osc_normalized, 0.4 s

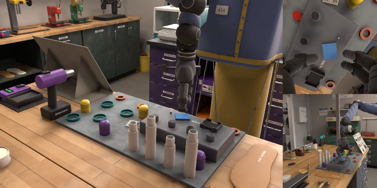R 646 39 994, -1 0 -100, -90 -43 1, 55, tips 0 -39 164, 15 39 167, -15 39 167. Base. Camera 1459 473 1428, -73 -56 -39, -61 79 0

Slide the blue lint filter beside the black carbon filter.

[0.002, 0.001, -0.143, 0.000, 0.003, 0.224, 0.28, 0.000, 0.000, 0.000, 0.000, 0.000, 0.000, 0.000, 0.000, 0.000, 0.000, 0.000, 0.000]
